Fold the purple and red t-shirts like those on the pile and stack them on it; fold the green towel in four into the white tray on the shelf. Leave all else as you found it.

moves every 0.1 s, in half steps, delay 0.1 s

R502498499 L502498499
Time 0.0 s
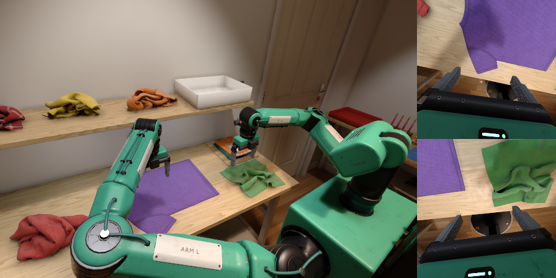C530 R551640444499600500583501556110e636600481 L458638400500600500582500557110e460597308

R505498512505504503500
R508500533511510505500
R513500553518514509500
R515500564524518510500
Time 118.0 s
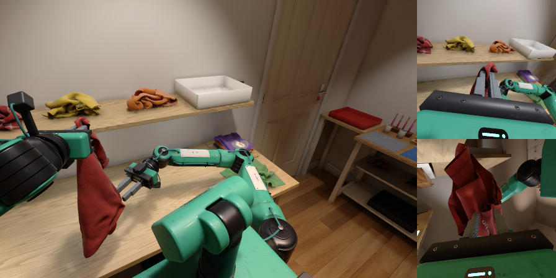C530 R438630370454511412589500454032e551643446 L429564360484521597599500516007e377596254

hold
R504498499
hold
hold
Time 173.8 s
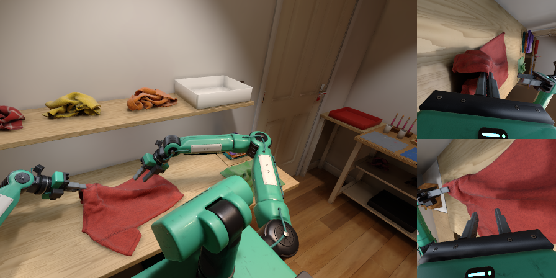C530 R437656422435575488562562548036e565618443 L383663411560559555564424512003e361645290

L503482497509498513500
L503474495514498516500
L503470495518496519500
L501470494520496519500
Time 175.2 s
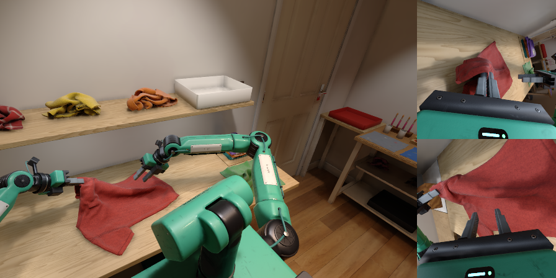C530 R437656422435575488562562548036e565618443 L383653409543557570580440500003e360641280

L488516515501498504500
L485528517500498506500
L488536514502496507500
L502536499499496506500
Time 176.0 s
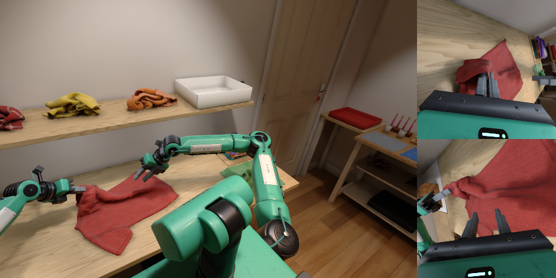C530 R437656422434575488562562548036e566618443 L383665408537562570583444506003e360644279

L522530469488498499500e500498484
L521528472488498497500e501494490
L519522476490500498500
L510512486494500499500
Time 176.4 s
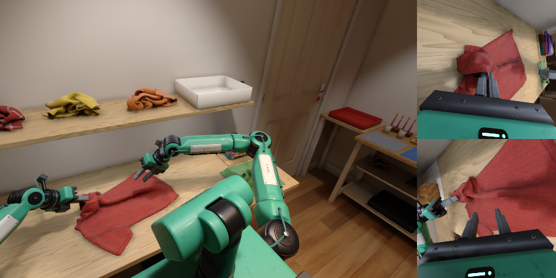C530 R437656422435575488562562548036e566618443 L387672402537566565582443511003e360643275

hold
L502500499
hold
hold
hold
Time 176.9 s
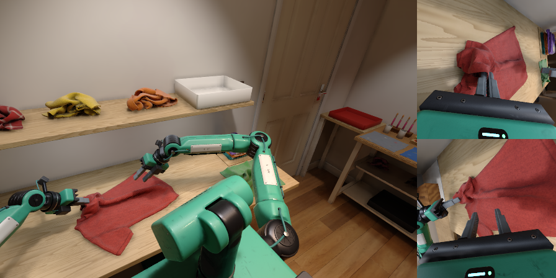C530 R437656422435575488562562548036e565618443 L388673401537567564581443512003e360644274

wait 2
L512500495491498502500
L521504489484496504500
L528508487480494505500
L529510483478494507500
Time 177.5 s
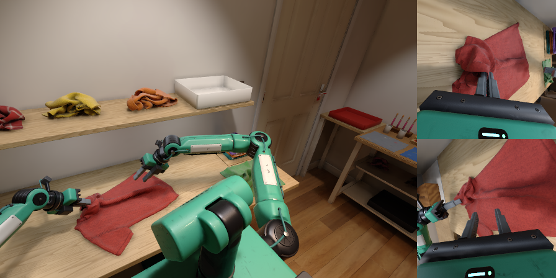C530 R437656422435575488562562548036e565618443 L390674400535572560582445518003e360642275

L531512483477494509500
L533512484477492509500
L533512484477492509500
L531512483479494511500
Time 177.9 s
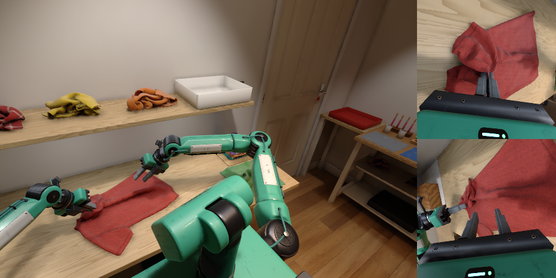C530 R437656422435575488562562548036e565618443 L397676397528583549583453531003e360638279

L529512485481496512500
L524510487483496508500
L514504493
hold
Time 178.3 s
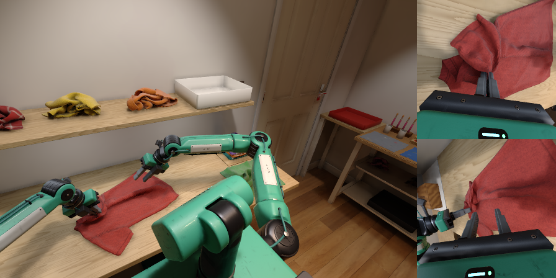C530 R437656422434575488562562548036e565618443 L402679394521590539584463539003e361635285

L502498499500500502500
L502498499
hold
L500496498500500500521
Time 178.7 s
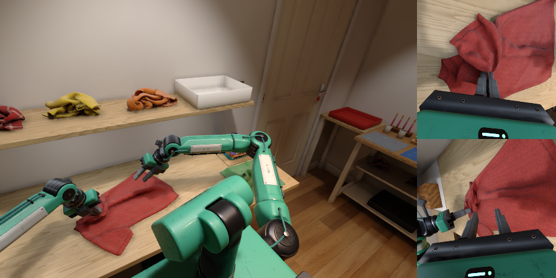C530 R437656422434575488562562548036e565618443 L402679394521590538585464539003e361634285

L495480495
L485462494502500500519
L469452500504502509500e503478497
L452456510504504516506
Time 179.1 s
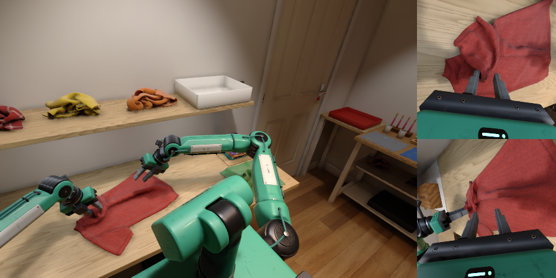C530 R437656422434575488562562548036e565618443 L400674393520590539585464539031e361633284

L442466524505506520500
L441480537507506522505
L443492547504504524500
L446500550502502523500e506490541
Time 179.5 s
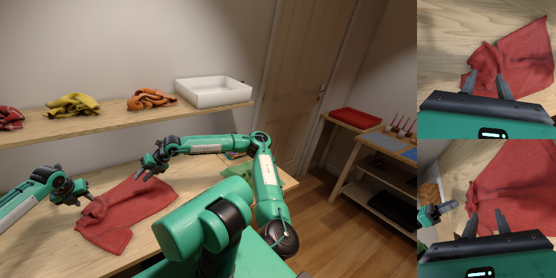C530 R437656422435575488562562548036e566618443 L388668399509590542591475534042e362630286

L457506549501502519500e508490543
L467508541502502515500
L482506522
L494500507501500504503
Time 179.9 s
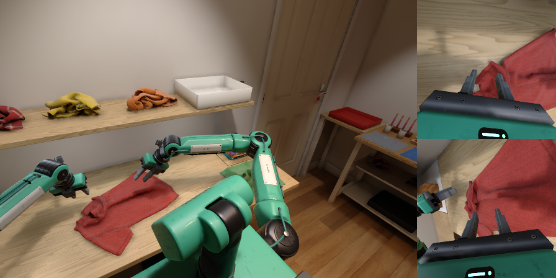C530 R437656422435575488562562548036e565618443 L379670409498591542594487532042e363628294

hold
hold
hold
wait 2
R506504493501498494505 L505502497498490500500
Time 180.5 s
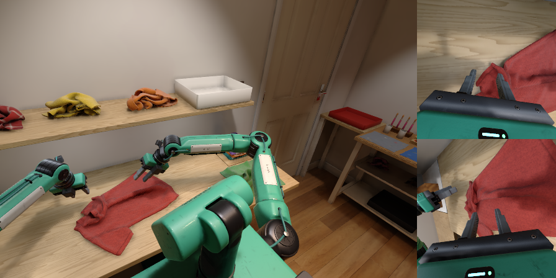C530 R437656422434575488562562548036e566618443 L378670409498591542594487532045e363628295

R509508488503496488513 L507504498494482499497
R512512485504494483500 L509506498492474498500
R514514485507494479508 L509506496490470499500
R515516483508494477500 L509508496490468499500
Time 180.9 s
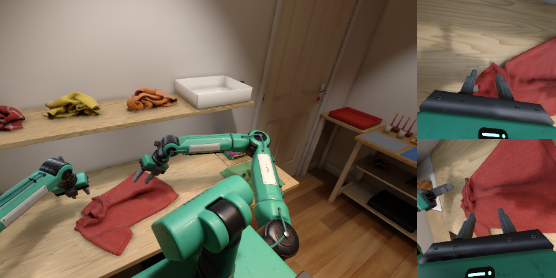C530 R439658420441579488565557551049e563617443 L379671409494592539589488543042e364627297

R515516483506494477508 L509506496490468499497
R514518485506492477500 L507508496490468498500e510486527
R514520485505492479506 L507508498490468498500
R512522485505494479500 L507510498490470498500
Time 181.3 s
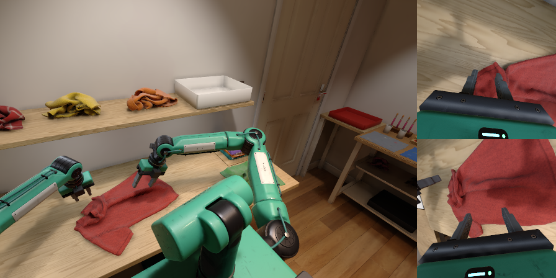C530 R441662417455589489571543556065e557613442 L381673408487595530577491564039e366625302

R512522486505494479504 L505510495491470496500
R512522486507492479500 L505510497491468494500
R512524486507492481504 L505510497492468492500
R511526488507492481500e467492492 L507512498492470492500
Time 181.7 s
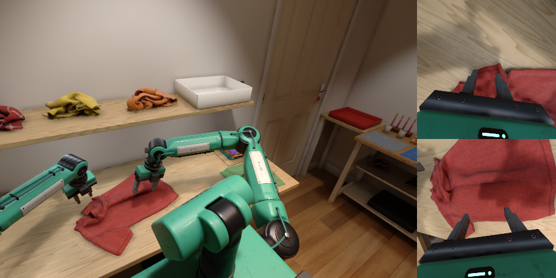C530 R444667414470595491573529562075e551611440 L381675408484597520560493580039e367623307

R511526490507492481504e465494491 L507512498492470492500
R511528488507492481500e465494491 L507512498492470492500
R511530488507492481504 L505512497492468492497
R511532490507492481500 L507514498492470492500
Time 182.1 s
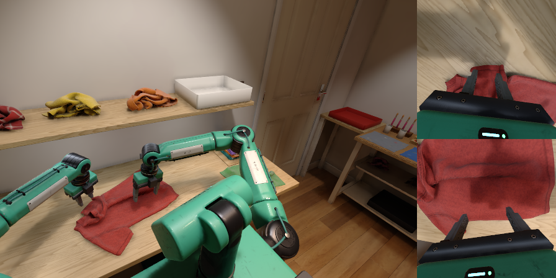C530 R445673412483598494573516567083e544609438 L382678407487599511540495592039e369624311

R508532492507492481500 L505514497492470492500
R508530492506494483500 L505512497492472492500e508502518
R508524494505494487500 L505510497493478494500
R505516495 L504510499497488497500
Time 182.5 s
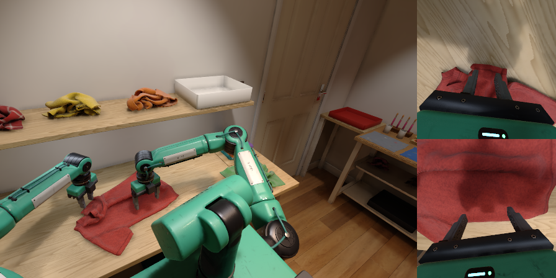C530 R447680410497600499570503571087e537610437 L383682407492600503519499598036e370625314

R503510497500498498503 L502510499
R503508497 L500514498
R502510499 L500516498
R502510499 L502516499
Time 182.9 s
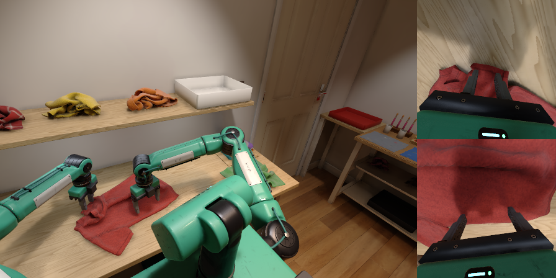C530 R447683410500600500569500573090e535611436 L383685407493600501513500599036e370626315

R504510499 L502516499
R505508497 L502514499
R502506499 L502512500
R500502498 L502506500
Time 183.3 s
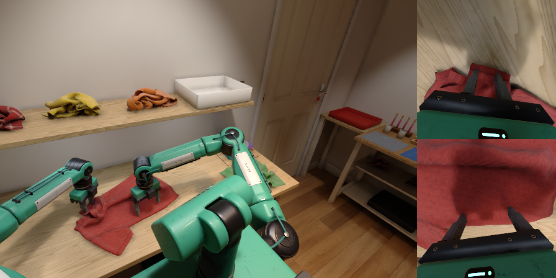C530 R448685410500600500569500573090e535612437 L383689407493600501514500599036e369628316

hold
hold
hold
L502502499500500500492
hold
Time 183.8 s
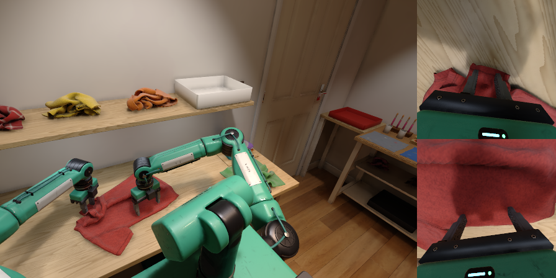C530 R448686409500600500569500573090e535612437 L383689407493600501514500599036e370628316

hold
L500504500
L500504500500500500495
hold
hold
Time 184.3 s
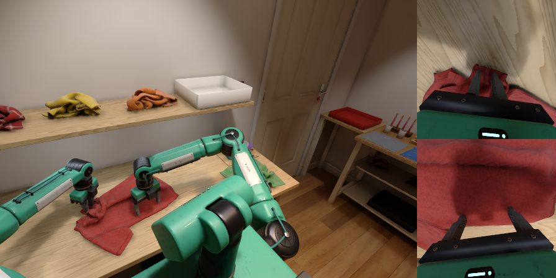C530 R448686409500600500569500573090e535612437 L383689407493600501514500599023e370628316

hold
L502504499500500500493
hold
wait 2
L502504499500500500494
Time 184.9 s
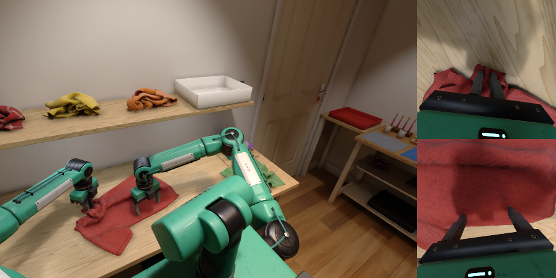C530 R448686410500600500569500573090e535612437 L383689407493600501513500599016e369628316

hold
L500504498500500500495
L500504498500500500495
hold
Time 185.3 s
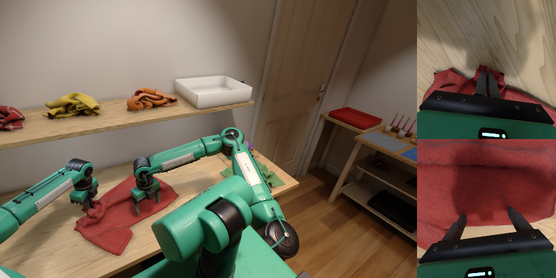C530 R448686409500600500569500573090e535612437 L383689407493600501513500599004e369628316

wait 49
L502502499
hold
hold
R502506500 L500486500500504506500
R502514499 L500470502501510511500
R502514499 L499458504505516514500
R502508499502502500500 L497456505506522516500e505474497
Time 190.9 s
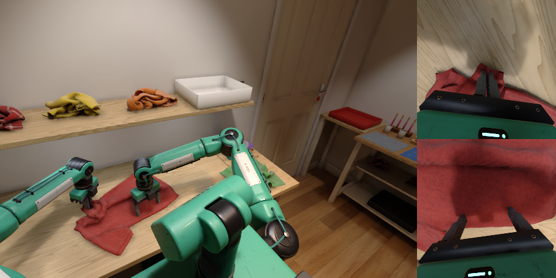C530 R448687410500600500569500573090e535613437 L383686407490599502517500599004e370627316

R503504497 L494460507508524517500e503476495
R503502497500502500500 L494466507509526515500e501482494
R503504495 L492470508509526515500
R503504495 L489472510509526515500
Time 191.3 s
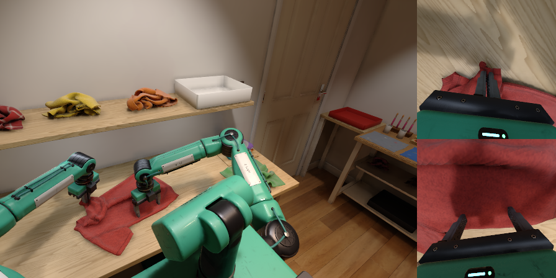C530 R448688409500600500570500572090e535613437 L382678409480598509533498594004e370622314

R504502493500502500500 L491476510509526515500
R504502491 L489478512509526513500
R504502491500502498500 L489480512509526513500
R505502489500504498500 L491482512509526513500
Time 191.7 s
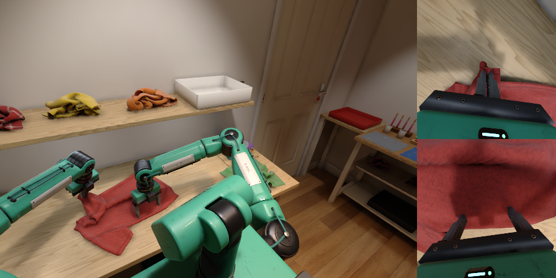C530 R448688408499600500571501571090e535613437 L379674411473594520551496586004e369620311

R505504487 L490484514510526511500
R505504487500504500500 L490482516512526509500
R506502485500506500500 L487484517513526507500
R506502483500506498500e493492494 L487486519511528507500e495504486
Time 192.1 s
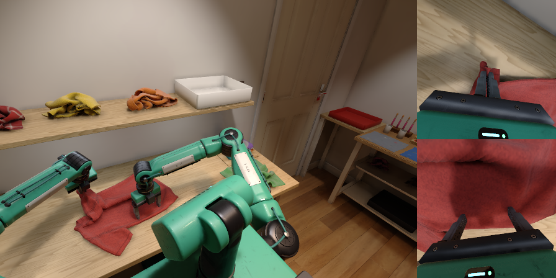C530 R448688406500600500573500569090e534612437 L377670414471590532566495575004e368621307

R507504481500506498500 L487488519510528509500
R509502480500506500500 L489488520512528509500
R509502480500506500500 L490492522511528507500
R509504482500506498500 L490498524509528504500
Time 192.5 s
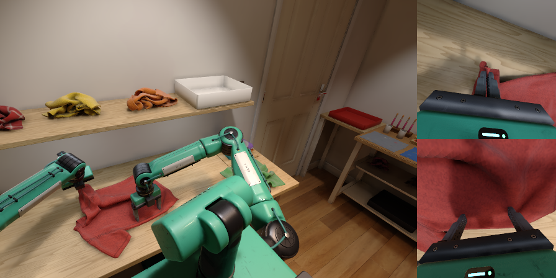C530 R449688403499600500576500565090e534611436 L374668418473586544580494559004e367622304

R507504481500508498500 L492502525507528504500
R509502480500508498500 L494504525506530501500
R510504478500508500500 L495508528506530501500
R508504477500508500500 L495512528506530501500
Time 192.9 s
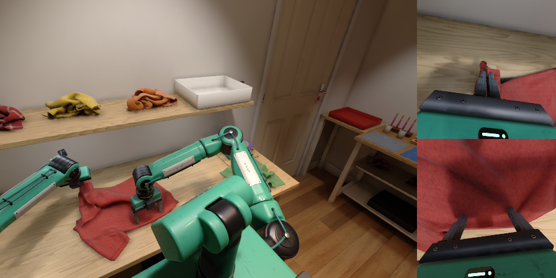C530 R450688399500600500579500561090e533610435 L372668424481583553591494541004e366626303

R508502477500506498500 L497514526503526503500e501516513
R509502482500506498500 L497512522503522503500e502510515
R507504489 L499508512e501510511
R505504495
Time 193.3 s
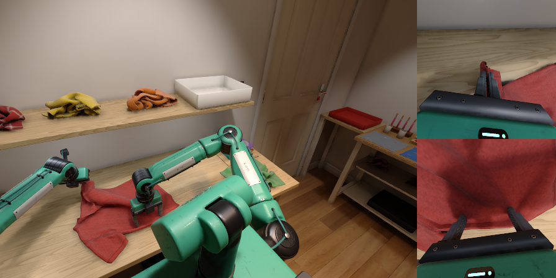C530 R451688395500600500582500557090e532608434 L370672429491581558597495523004e366629305

hold
hold
hold
hold
R501480496499500498490 L504498499500502498500
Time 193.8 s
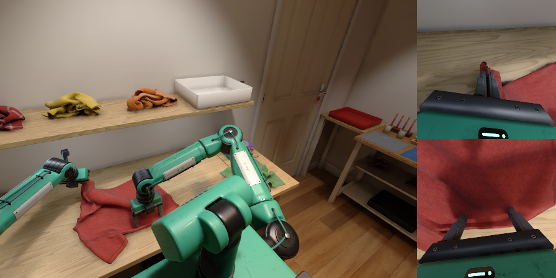C530 R451688395499600500583500556090e533608434 L370672430492581559598495521004e365630305

R496460493499500498490 L506498500501504494500
R474454481500500500490 L507500498502506492500
R455464468502500500486e451482473 L507500498502508490500
R441476458e437486465 L505500497502508492500
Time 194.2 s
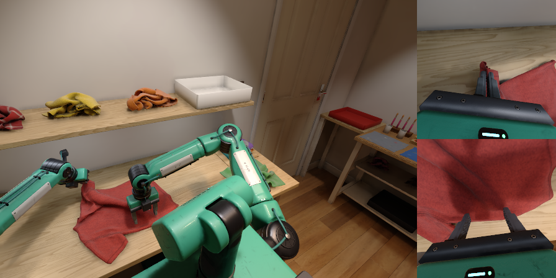C530 R448681392500600500583500556066e531606433 L371672429497580559598490518004e365631305

R437486455500500500495e431496464 L504500499502506492500
R437492455 L506498500501504494500
R437494455500500500493 L506498500503504495500
R437498455 L506498500504506493500
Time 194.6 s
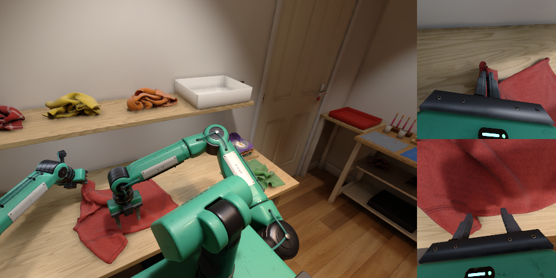C530 R434678383501600500583500556054e517604425 L371673429504580560598485514004e365633304

R435504455500500502494 L506500500502506492500
R437510455 L506500500502506492500
R441514456501500502496e436516453 L508498500501506494500
R446516461e445516457 L506498500501504494500
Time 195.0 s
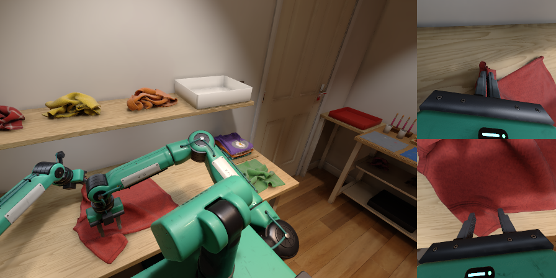C530 R421680374501600500583500556044e503607417 L372673429511578562597479509004e364635303

R456516468e454518463 L506500500501504494500
R476518481
R493518494 L504500501
R502516500 L505496503
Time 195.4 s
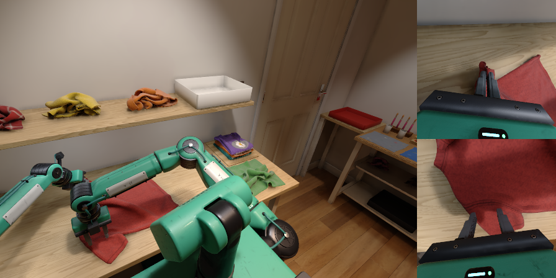C530 R413684368500600500583500556044e494610409 L373674429515577562597476507004e364637303

R502516499 L505498503
R500516498
R500516498 L502500500
R503508497 L500502506
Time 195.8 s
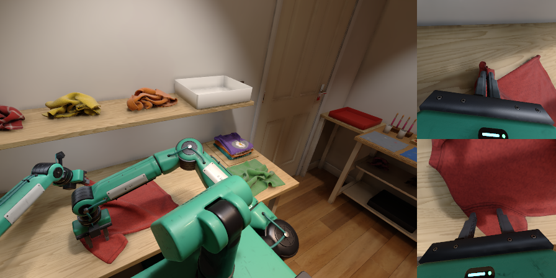C530 R412688368500600500583500556044e494612410 L373674430514577562597476507004e364637303

R506502493 L499506512500502502500
R506504491 L498512516500504502500
R507504489 L496512517500504502500
R507504489 L495512519500504502500
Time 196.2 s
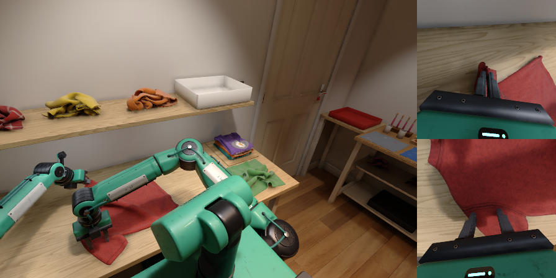C530 R413688367499600500583500556044e493612410 L372676433515578561597477505004e365638306

R509502490 L497512520499504504500
R509504490 L498512516
R506504491 L497508514500502502500
R506502493
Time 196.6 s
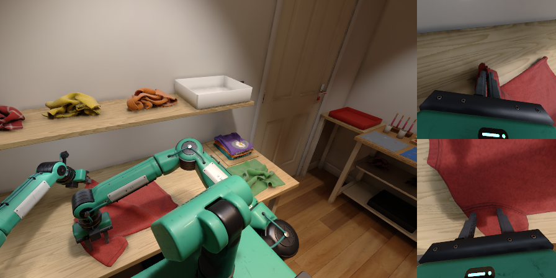C530 R414688365499600500583500556044e493612409 L371679436515578560598479503004e366640310

L500500502
hold
hold
hold
L504500507501502502500
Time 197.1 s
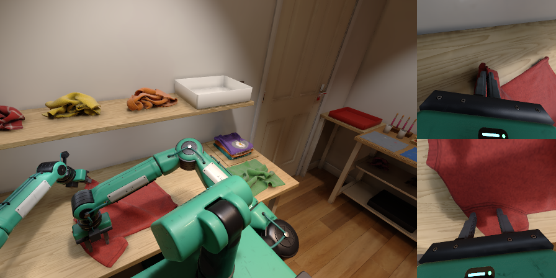C530 R414688365499600500583500556044e493612409 L370679437515578560598479503004e366640312

L508502517501504504500
L513504524499506506500e513496530
L516504525499506506500
L521504522500506506500
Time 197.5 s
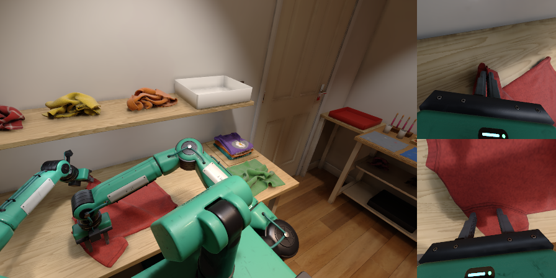C530 R414688365499600500583500556044e493612409 L372680441515579560598482500004e368640315

L526504519500506506500
L525504517500508506500
L522502512499506504500
L513500505500504502500
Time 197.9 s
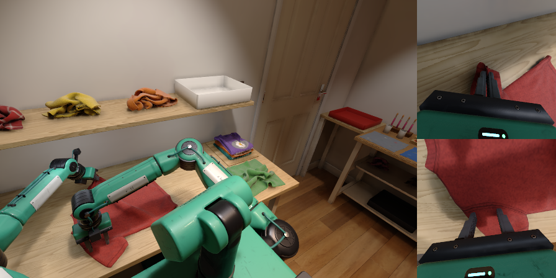C530 R414688365499600500583500556044e493612409 L376682445515579559599486495004e370640319

L506498501
hold
hold
R507476506500502498500
R511450513500508500500
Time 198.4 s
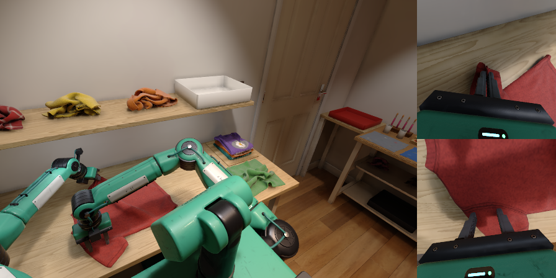C530 R414688365499600500583500556044e493612409 L377682446515580559599486494004e370640321

R519442530500520502500
R529452547499530504500 L504496499
R537462565499536506500e557470537
R544470577497536505500e565476543
